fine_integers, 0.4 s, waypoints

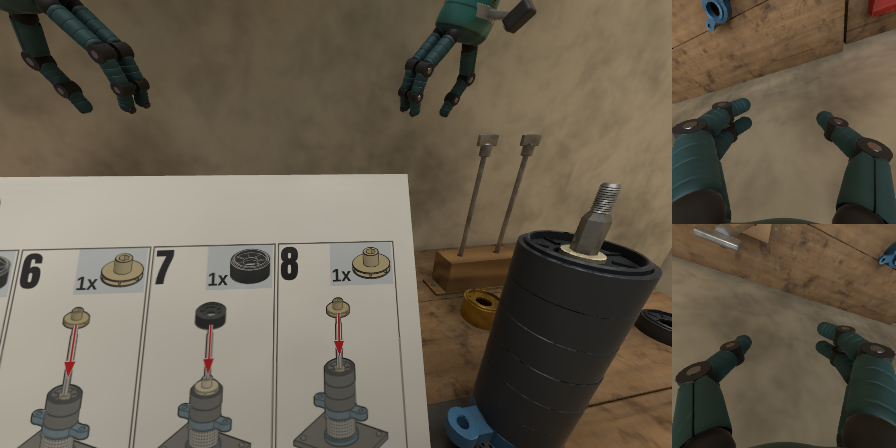R 582 -244 335, 35 15 -92, -37 93 1, 73, tips 0 -46 145, 12 44 147, -12 44 147. L 580 233 332, 35 -16 -93, 38 93 -1, 73, tips 0 46 145, 12 -44 146, -12 -45 146. Base. Head -10 20. Camera 191 -16 280, 92 -16 -35, -17 -99 0
58202,-24424,33483,-5151,27055,1121,7272,0,-4556,14539,1151,4422,14652,-1152,4429,14672,58047,23273,33175,5299,27091,-1248,7315,0,4571,14533,1151,-4436,14621,-1151,-4470,14642,0,0,0,-1710,3571

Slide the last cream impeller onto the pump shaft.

58194,-24436,33488,-5150,27071,1144,7314,0,-4552,14539,1152,4405,14654,-1151,4465,14673,56277,19377,28098,8705,26393,-2618,4121,0,2888,14539,1151,-2601,14627,-1152,-2625,14648,-9,-1,0,-1693,3576
